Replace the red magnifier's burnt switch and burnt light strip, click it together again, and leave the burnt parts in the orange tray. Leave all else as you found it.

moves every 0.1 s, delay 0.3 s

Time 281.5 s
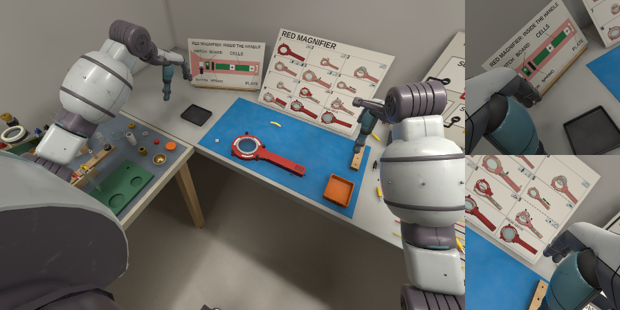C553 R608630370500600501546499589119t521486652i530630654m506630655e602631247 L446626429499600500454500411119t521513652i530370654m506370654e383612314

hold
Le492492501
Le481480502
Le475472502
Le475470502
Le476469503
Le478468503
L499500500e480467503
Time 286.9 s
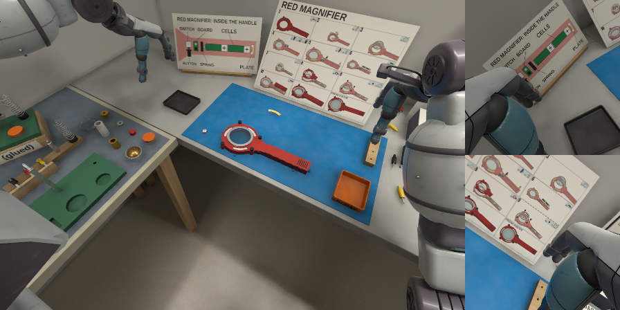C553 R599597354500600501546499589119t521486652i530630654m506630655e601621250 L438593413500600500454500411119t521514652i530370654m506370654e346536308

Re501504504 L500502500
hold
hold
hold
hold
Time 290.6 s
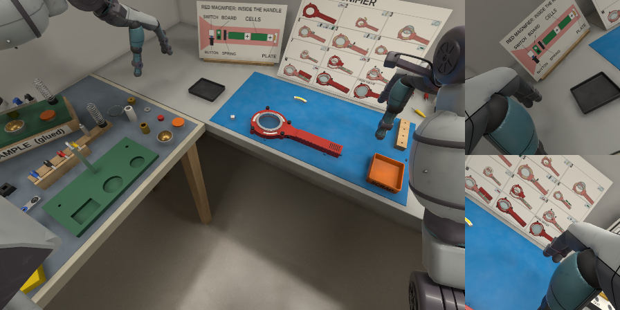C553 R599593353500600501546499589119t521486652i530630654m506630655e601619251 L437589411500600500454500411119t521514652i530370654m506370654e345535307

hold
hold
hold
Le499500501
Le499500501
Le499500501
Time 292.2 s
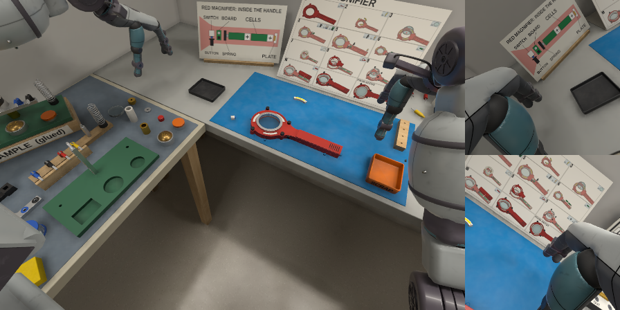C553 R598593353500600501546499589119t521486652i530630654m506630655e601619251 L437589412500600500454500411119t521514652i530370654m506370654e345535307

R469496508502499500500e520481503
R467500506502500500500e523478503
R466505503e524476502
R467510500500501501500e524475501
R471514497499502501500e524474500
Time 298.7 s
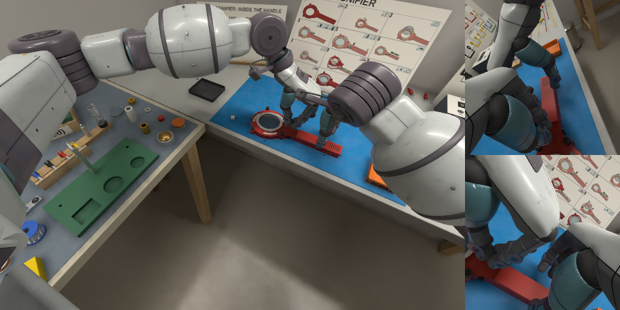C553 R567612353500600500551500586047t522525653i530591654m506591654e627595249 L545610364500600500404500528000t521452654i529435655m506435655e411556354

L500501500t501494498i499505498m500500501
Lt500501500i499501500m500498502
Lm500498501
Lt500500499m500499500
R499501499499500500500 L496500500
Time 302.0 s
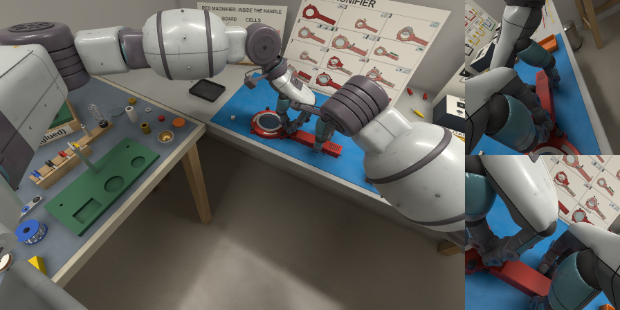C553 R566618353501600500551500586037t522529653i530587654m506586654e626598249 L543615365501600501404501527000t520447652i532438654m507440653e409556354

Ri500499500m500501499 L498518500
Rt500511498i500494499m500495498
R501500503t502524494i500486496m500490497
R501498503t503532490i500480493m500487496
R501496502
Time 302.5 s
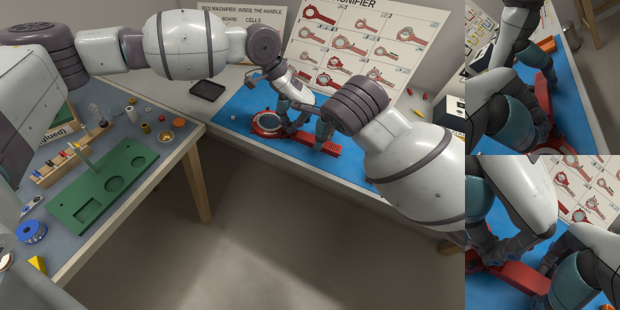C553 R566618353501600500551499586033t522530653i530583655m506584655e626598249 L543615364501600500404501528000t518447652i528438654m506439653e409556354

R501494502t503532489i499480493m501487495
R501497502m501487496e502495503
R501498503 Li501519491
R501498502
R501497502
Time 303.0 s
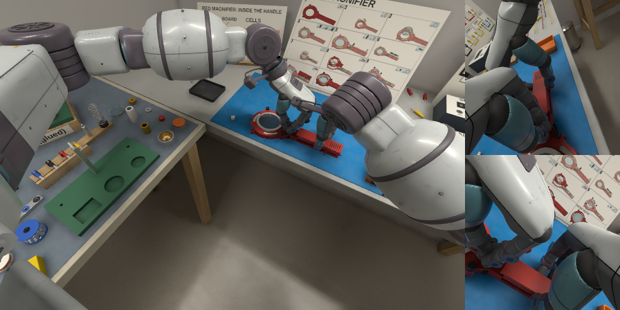C553 R566616353501600500551499586028t522533653i530581654m506582654e626598249 L543615364501600500404501528000t518447652i528438654m506439653e409556354

R503497501
R504497501
R503499501
hold
hold
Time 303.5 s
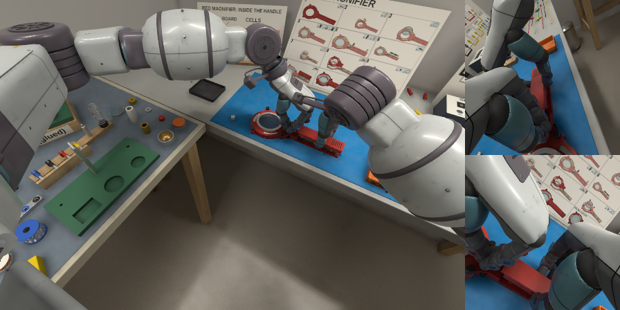C553 R567613353501600500551499586028t522533653i529581654m506581655e627596250 L543615364501600500404501528000t518447652i528438654m506439653e409556354

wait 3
R502503503
hold
R502503503
R501502503
hold
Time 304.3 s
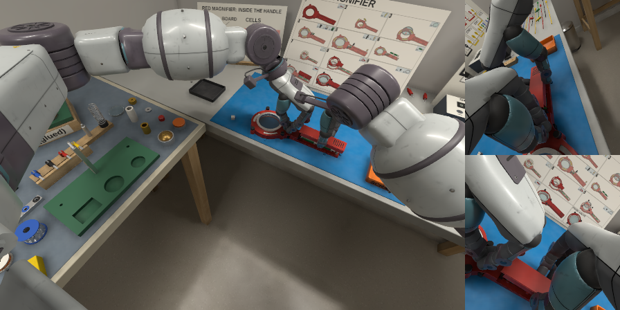C553 R567613352501600500551499586028t522533653i529581654m506581655e627595250 L543615364501600500404501528000t518447652i528438654m506439653e409556354

R501501503 L499517503t507473488i501518491
R503499505500498500500 L499511502t506482492i501511494m500502498
R506497509500495500500 L498503503501501500500t504500499i501496500m500491501
R512497516500490500500 L491493504502508499500t503513502i501489501m500486502
R517499523500484500500 L483484505503516497500t502515502i501486501m500486501
R521500528500479501500e513484494 L475483506504524496500t502513502i501489501m500491501
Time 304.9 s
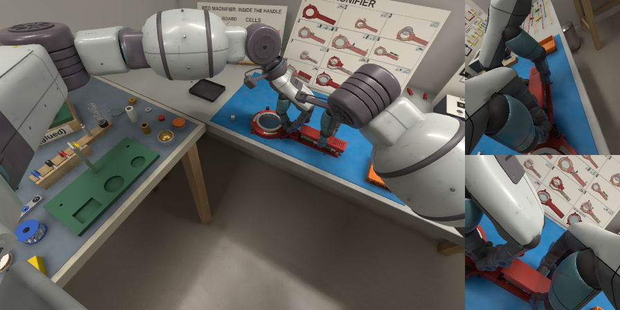C553 R568612353501600500550499587028t522533653i529581654m506581655e627595249 L543615364500600500404500528000t518447652i528438654m506438653e409556354

R524500531500476501500 L469489507505529496500
R527501534500475501500 L468495509506530496500e490499496
R527503534500475501500 L471499509506528496500e492498497
R525504532501477501500 L478500507505523498500
R522507529501479501500 L484500505503516499500
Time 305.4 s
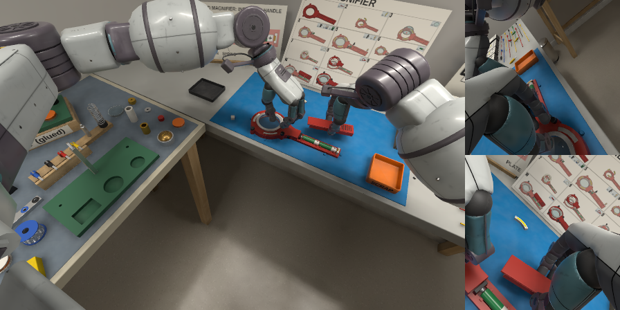C553 R578612367502600499516501599028t522533653i529581654m506581655e633586248 L531609367508599506422503562018t521461653i530423655m506423654e402555351

R517511522501483501500 L492500502502508500500
R512515515501488501500t502531489i500481494m500487494
R506515508501494501500
R502511503 L500500500
R500507500
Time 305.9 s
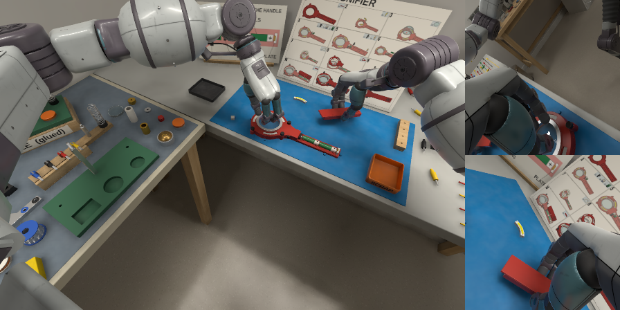C553 R589614381501600499480501598028t522533653i529581654m506581655e633583252 L522608370515598510444501583018t521461653i530423655m506423654e400555350

hold
hold
hold
hold
hold
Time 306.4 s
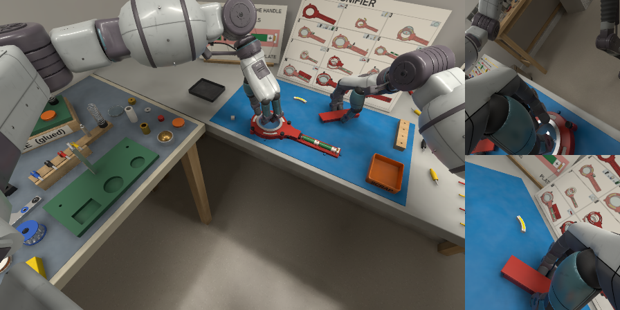C553 R591619383500600501475500597028t522533653i529581654m505581654e632584252 L522608370515598510444500583018t521461653i530423655m506423654e400555350

Lt500502501i500497501
Lt499512502i498485503m500509493
Lt499530503i495468503m501522471
Lt500542500i494460499m502524450
Lt501540497i493464495m502511453
Lt501526495m501503471
Li498490497
Lm500500494
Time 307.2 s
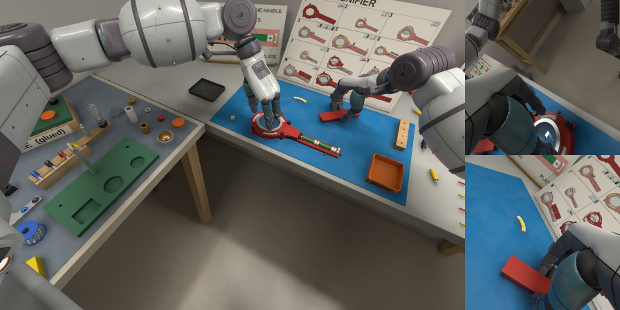C553 R590619383500600501475499597028t522533653i529581654m505581654e632584252 L522608370515598510444500583049t520488657i526392658m507445625e400555350

Rt501531489i501481494m501487495
hold
hold
hold
hold
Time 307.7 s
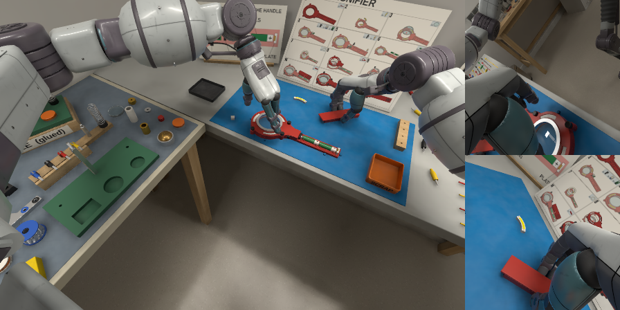C553 R591619383500600501475499597028t522533653i530581654m506581654e632584252 L522608370515598510444500583085t521514652i522371653m508446594e400555350

hold
Rt500516496i500490498m500493498 Lt500491502i500503501
Rt501500500i500499500m500499500 Lt500487502i499507502
Rt500499500i500501500m500501500 Lt500485501i499510501
Lt500488500i500511501
Rt500501500i500502500m500501500 Lt500490500i500510500
Rt500500499i500502500m500501500 Lt500490500i500509500
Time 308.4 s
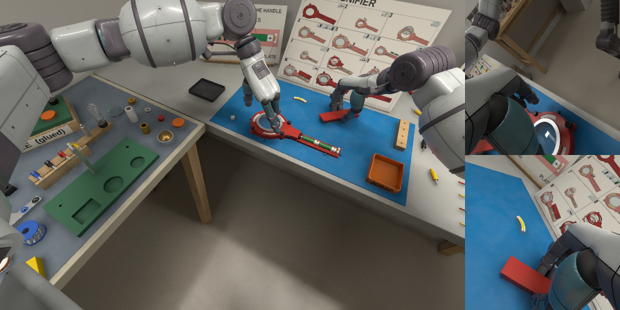C553 R591619383500600501476499597029t522532653i530581654m506582655e632584252 L522608370515598510444500583077t521507653i522374654m508446593e400555350

R500502500t500496500i500506500m500506500 Lt500491497i500510500
Rt500494500i500508500m500508499 Lt501490490i500511496
Ri500510501m500509500 Lt502489483i501511490
Rt500496501i500508501m500505500 Lt502491484i502510486
Rt500497501i499507501m500500501 Lt502494489i503509484
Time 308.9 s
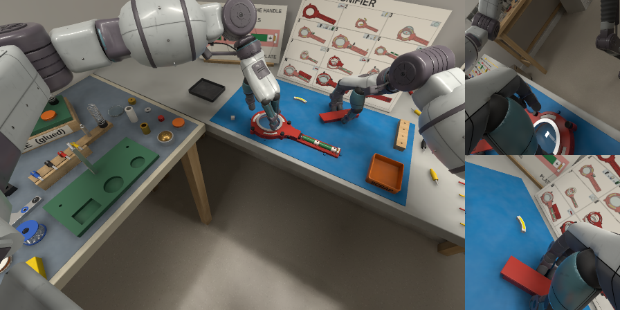C553 R591619383500600500475500597033t521530653i530583654m506584654e632584252 L522608370515598510444500583051t522489653i521391655m508446593e400555350

Rt500499500i500503500m500499500 Lt500493495i502509490
Rt500503500i500499500 Lt500491498i502509495
Rt500507499i500495499m500499499 Lt499490499i501510499
Rt501512498i500492499m500498499 Lt500494500i501510500
Rt501516497i500490498m500496499 Lt500496500i500505500
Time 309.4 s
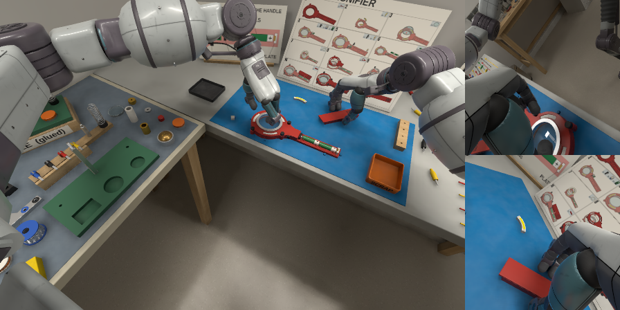C553 R591619383500600501475500597046t521525653i530592654m506591655e632584252 L522608370515598510444500583026t524474634i525410636m508446593e400555350

Rt501512498 Lt501496500i501504500
Rt500504500i500498500m500499500 Lt500503499i500503499m500500499
Rt500495501i500503501m500502501 Lt501497498i502509497m500500497
Rt500494501m500503501 Lt500501500i500501500m500499500
Ri500503501 Lt500497501m500500501
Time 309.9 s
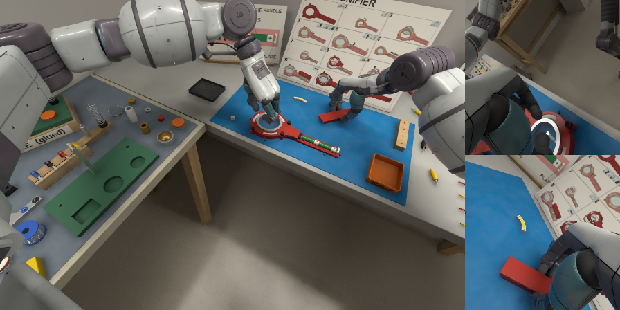C553 R591619383500600500475500597031t522535652i530585653m506587653e632584252 L522608370515598510444500583011t524464633i526420635m508446593e400555350

Rt500495501i500503501m500500501 Lt500499501i499497501
Lt501495498i501505498m500500498
L500501500t500499500i500499500m500499500
R500499500 Lt500499501m500500501
R500494500m500500499 L500502500t499500501m500500501
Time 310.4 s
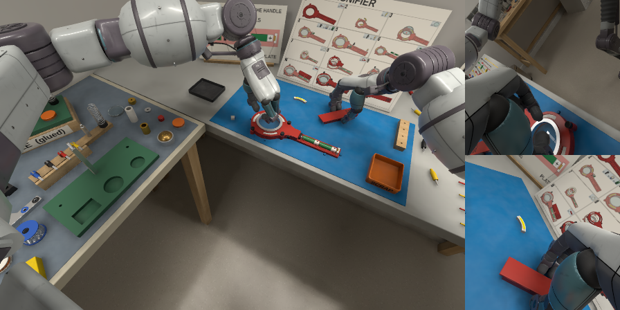C553 R590619383500600500475500597037t522530653i530586654m506590654e632584252 L522608370515598510444500583009t524464633i526423635m508446593e400555350

R498488497500501500500
R494482491500504500500t500499500i500501500 L500501500
R487483483500508500500
R480487475500511500500e507499490 L500501500
R475494470499514499500
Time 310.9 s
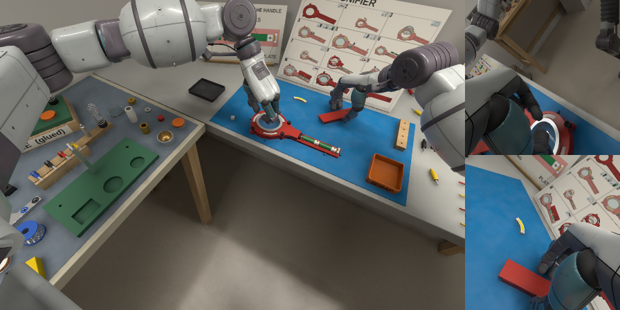C553 R590616382500600501476500597041t521528653i530588655m506589654e632583252 L522609369515598510444500583007t524461633i526422635m508446593e400555350

R474497468499515500500 L500501500
R473499468499514500500 L500501500
R474500469499514500500
R475502471499514500500 L500501500
R478503474499512499500
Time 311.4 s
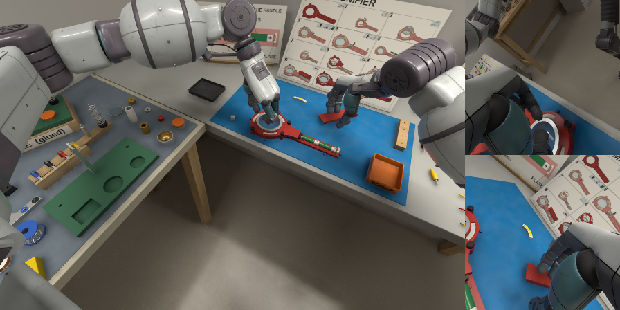C553 R578610367500600500500500600042t521527653i530589655m506589654e635586246 L522609370515598510444500583007t524461633i526422635m508446593e400555350

R483506480499509499500e496506500 L500502500
R490509488499505500500
R495509495499502500500 L500501500
R498506498
hold
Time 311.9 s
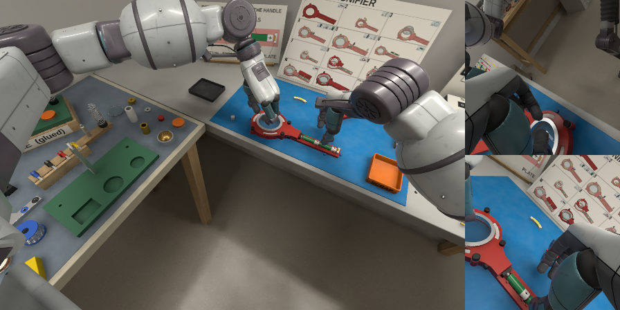C553 R567611354501600500520500598042t521527653i530589655m506589654e633590244 L522610370515598510444500583007t524461633i526422635m508446593e400556350

R500500500500500500500
hold
R500501500t500504500i500496500m500497501
R500503500t500508500i500493500m500494501 L500501500
R500505500t500511500i500490500m500491500
R500505500t500510500m500489500 L500501500
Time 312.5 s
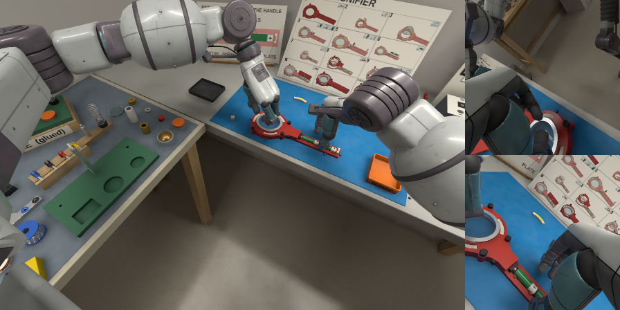C553 R566614353500600500522500598041t521527653i530589655m506589654e632592244 L522610370515598510444500583007t524461633i526422635m508446593e400556350

R500505500t500504500i500494500m500494500 L500501500
R500505500i500498500m500498500 L500502500
R500506500t500506498i500494499m500498499
R500507500t500501500i500498500m500498500 L500501500
R500509500t500504499i500497499m500498499 L500501500
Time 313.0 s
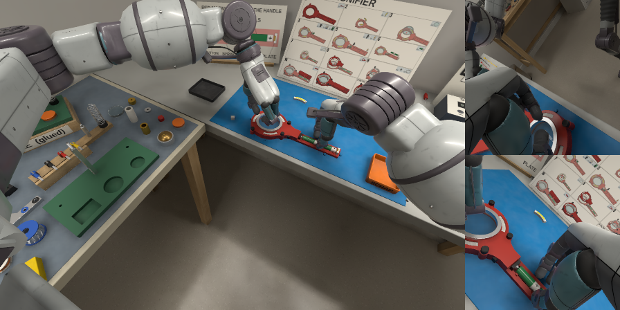C553 R565617353500600500522500598019t521538653i530578655m506578655e632593243 L522611370515598510444500583007t524461633i526422635m508446593e400556350

R500513500t501510498i500493498m500497499
R501515501t502514496i500490497m500496498
R501515501500500500500m500497499 L501502502
Rt502512497i500490497
Rt502511497i500491497
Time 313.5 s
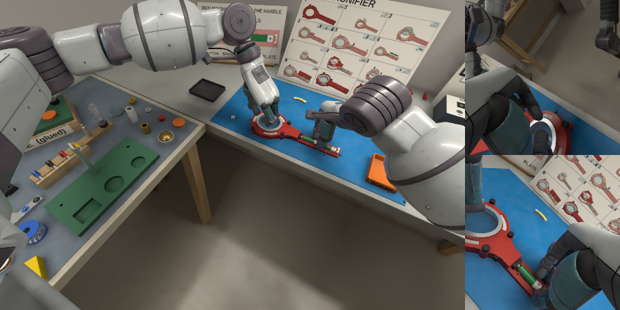C553 R566618353501600500522500597016t521540653i530578655m506575654e632594244 L522611370515598510444500583007t524461633i526422635m508446593e400556351

Rt501510497m500501500
Rt501509498i500492498
hold
Rt502512497i500491497 L502502504
hold
Rt502511497
Rt502512497
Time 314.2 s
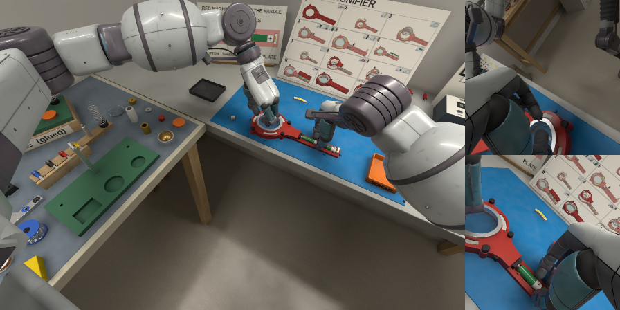C553 R566618354501600500523500597015t521540653i530577655m506573653e632594244 L522611370515598510444500583007t524461633i526422635m508446593e401557351

Rt502513497i499490497m500499500
Ri499489497
R501515501 L497502500
R501516501 L493503497
Rt502512497i500490497 L490505494
R502517501t502511497i500491497m500501500 L489507493
Rt502510497i501492497 L491509494
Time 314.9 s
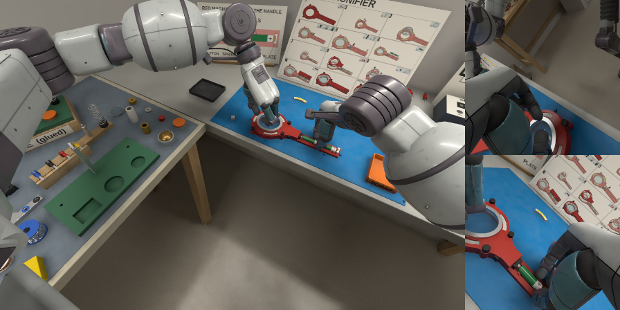C553 R565618353500600499523500597015t520540653i529578655m506573653e631594244 L521612370515598510444500583007t524461633i526422635m508446593e399557350

Rt502510498 L494511497
Rt502511497 L498512499e498500499
R501517501t502515496i500488497m500499500 L500512501
Rt502517495i500487496m500498499 L501509503
L501507503
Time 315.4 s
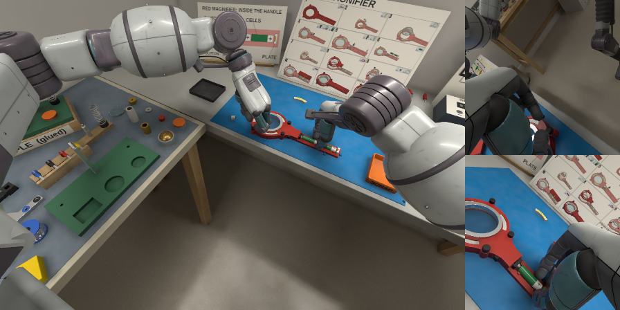C553 R566618354501600500523500597016t521540652i530578655m506573653e632594244 L517615366515598510444500583007t524461633i526422635m508446593e394558348

L501505502
Rt502516496
hold
hold
Rt502515496i500488496 Lt500497500i500502500
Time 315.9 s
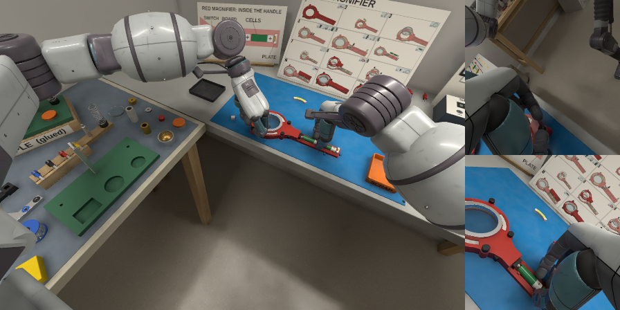C553 R566618354501600500523500597014t521540652i530578655m506572652e632594244 L516619366515598510444500583007t524461633i526422635m508446593e394558348

Rt502514497i500489497m500501501 Lt500494500i500504500
Rt502513497 Li500504500
Li500505500
Rt502511497i500490497 Lt500502500i500505500
Rt502510497i500491497m500501500
Rt502509498i500492498 Lt500503500i500505500
Rt502508498 Li500502500
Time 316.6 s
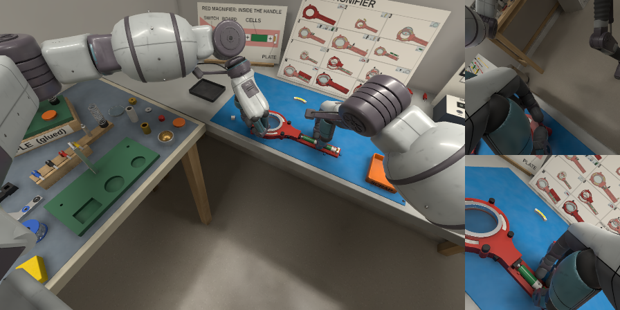C553 R566618353501600499523500597015t521540653i530578655m506573653e632594244 L516619366515598510444500583000t524456633i527426635m508446593e394558348

Rt502511497i500491497 Lt501496499i501502499m500500499
Rt502512497i500490497 L501502503t501490496i501507495m500500496
Rt502513497m500499500 Lt502485493i502512492
Rt502514497i500489497 Lt502484492i503514491m500500496
Lt502484492i503516491m500500496
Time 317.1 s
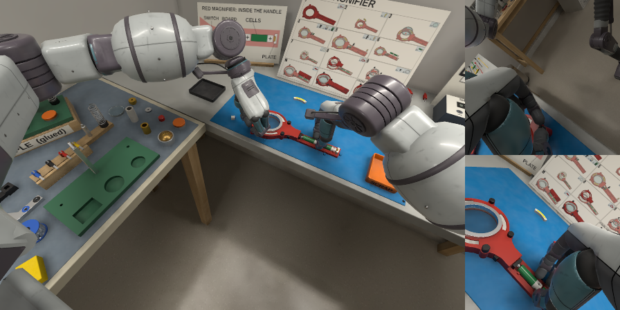C553 R566618354501600500523500597015t521540652i530578655m506573653e632594244 L516619366515598510444500583000t524458633i527430636m508446592e394558348

Lm500500496
Rt502512497i500490497 Lt502484492m500500496
Rt502510497i500491497m500501500 Lm500500496
Rt502509498 Lt504486493i498512493m500500496
Rt501508498i500492498 Lt504490495i497508495m500500496
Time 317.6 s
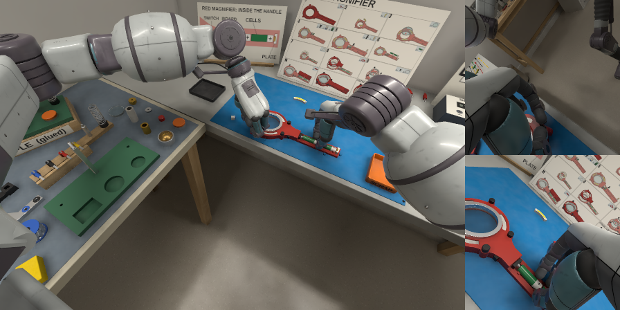C553 R566618354501600499523500597015t521540653i530578655m506573653e632594244 L516618366515598510444500583000t523456633i532431635m508445586e394558348

Rt502510498i500491498 L501500503t505491496i498508496m500500496
Rt502512497i500490497 L501499503t505489494i501510494m500499497
L502499503t501492497i501508497
Rt502511497 L501499502i501508496m500499500
Ri500491497 L501499502t501491496i501509495m500500501
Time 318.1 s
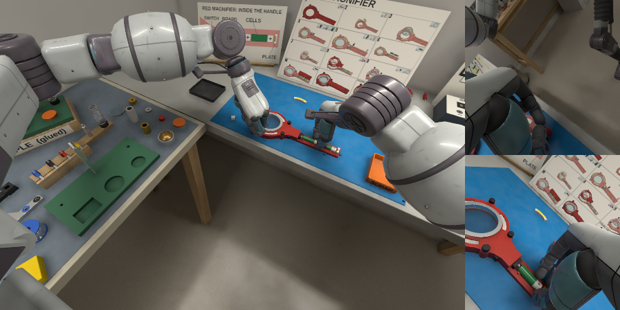C553 R566618354501600500523500597015t521540652i530578655m506573653e632594244 L516618366515598510444500583000t524451631i528435633m509445580e394558348

Lt502489495i502510494m500500502
Li502511494
Rt502513497i500489497m500499500 Lt502488495
R501502502500500500500 Lt502488494i502512493
Lt502489494
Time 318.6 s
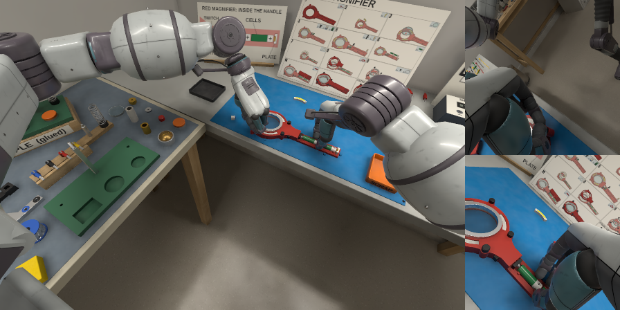C553 R566618354501600500523500597015t521540652i530578655m506573653e632594244 L516617366515598510444500583000t524451632i528435634m508445579e394558348

Rt501511497i499488497m500499500 Lt502489493i500511493
Rt501511497i500491497 Lm500500499
Rt501508498i500493498
R500504501t501506499m500501501 L501498501t502492494i503508494m501500500
R500506501t500503499i500495498m500502501 L503494502t501501498i501497498m500501506
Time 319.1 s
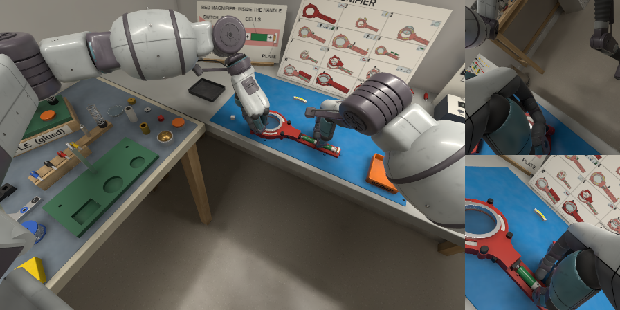C553 R565617353501600499523501597011t522543652i530576655m506572653e631594243 L516617365515598510444500583000t523449631i528436634m508444580e394557347

R500509501t500502500i500496499 L506491505t500512501i499486501m500499509
R500511501t500501500i500497499m500502500 L512491509t499517503i495481503m499501512
R500512501t500500501i500498499 L514493510t499513503i497486503
Rt500499500 L512496509t500506501i498494501m500501505
Ri500497499 L508498507t501500500i498500500
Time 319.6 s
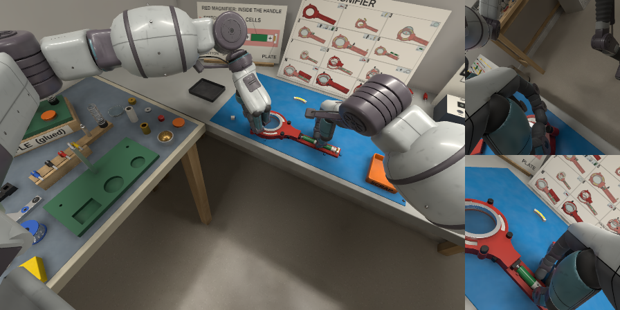C553 R566617354501600500523500597012t522543652i530576655m506574654e631594244 L518614367515598510444500583000t524455631i530429634m509445586e397557349

Rt500502500i500496499 Li499501500
Lt500499500
Ri500496499 Lt500499500i500501500
Rt501502500 Lt500499500i500501500
hold
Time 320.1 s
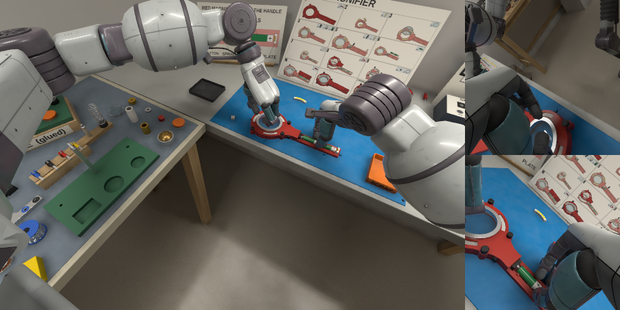C553 R566617354500600499523500597013t521543652i530576654m506575654e631594244 L522611370515598510444500583011t524464633i527420636m509446593e400557351

Lt500499500i500501500
Lt500498501
L500502501
Lt500499500
hold
Li500501500
hold
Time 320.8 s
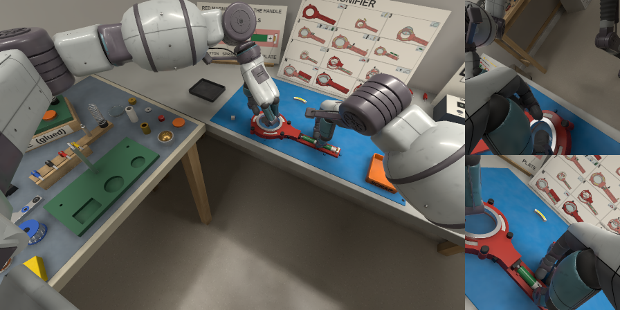C553 R566617354500600499523500597012t521543652i530577655m506575654e631594244 L522611370515598510444500583008t524462633i527421635m509446593e400557351

R501513501 L497502499
R501514501 L492504496
R500515500 L489506494
R500517500 L489508493
L491510495e489499495
L495511498e493499497
L498512500
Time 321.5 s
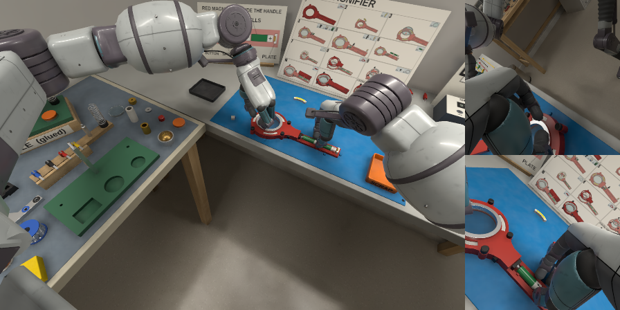C553 R566617354500600500523500597012t521543652i530577655m506575654e631594244 L519613367515598510444500583007t524462633i527422635m509446593e396557349

L500512502
L501509503
L501507502
hold
hold
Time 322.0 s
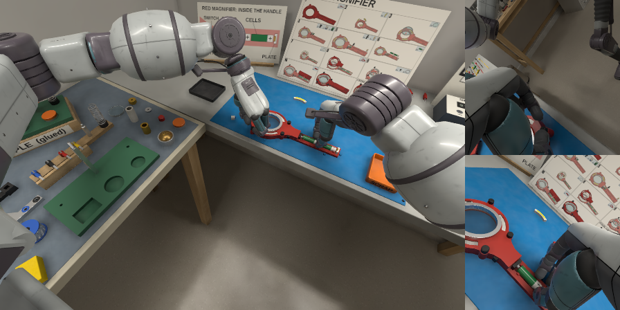C553 R566617354500600500523500597012t521544652i530577655m506575654e631594244 L516618366515598510444500583007t524462633i527422635m509446593e394558348

hold
Lt500497500i500504500
Lt500496500i500505500
Lt500496500i500505500
Lt500497500i501505500
Lt500497500i501505500
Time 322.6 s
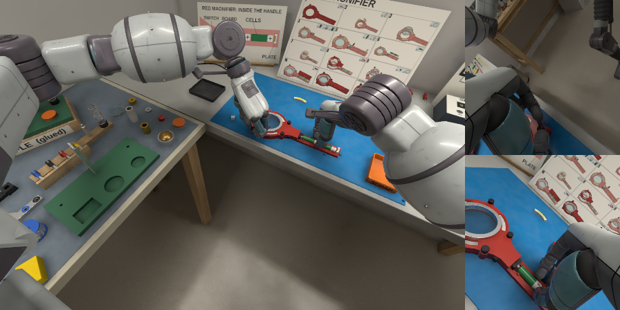C553 R566617354500600500523500597012t521544652i530577655m506575654e631594244 L516619366515598510444500583007t524461633i527423636m509446593e394558348

Lt500497500i501505500
Lt500497500i500505500
Lt500498499i500503498
Lt501492495i501509494m500500497
Lt502486492i503514491m500501496
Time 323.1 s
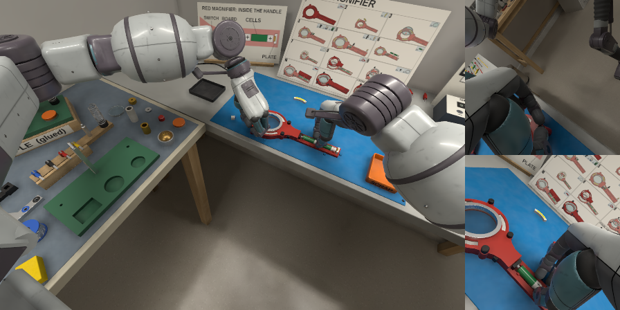C553 R566617354500600500523500597012t521544652i530577655m506575654e631594244 L516619366515598510444500583000t524457633i527430636m509446593e394558348

Lt502484491i503516490
Lt503483491i504517490m500500496
Lm500500496
Lt503483491m500500496
Lm500500496
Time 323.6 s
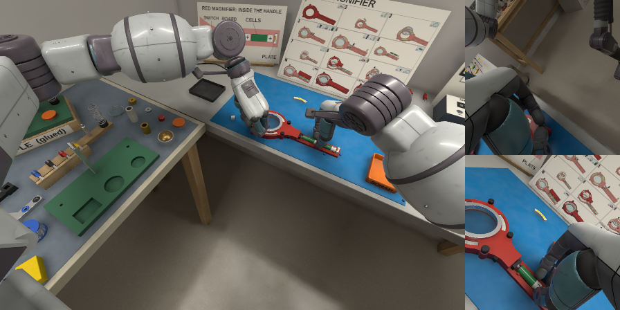C553 R566617354500600500523500597012t521544652i530577655m506575654e631594244 L516619366515598510444500583000t524456633i528430636m509446590e394558348

hold
L501500503m500500496
L501499503
L501498503m500499497
L501497503
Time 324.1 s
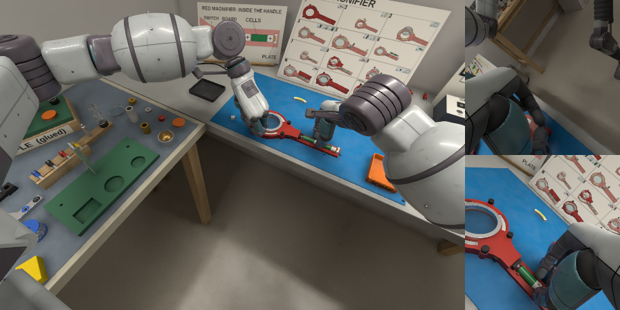C553 R566617354500600500523500597012t521544652i530577655m506575654e631594244 L516619366515598510444500583000t523457634i527431636m509446583e394558348

L501496503
L501496503m500499498
L501496502
L501496502
hold
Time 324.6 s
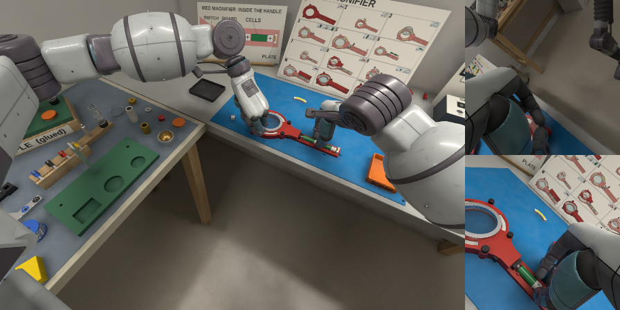C553 R566617354500600500523500597012t521544652i530577655m506575654e631594244 L516618366515598510444500583000t523457634i527431636m509445580e394558347

hold
hold
hold
hold
L501503503
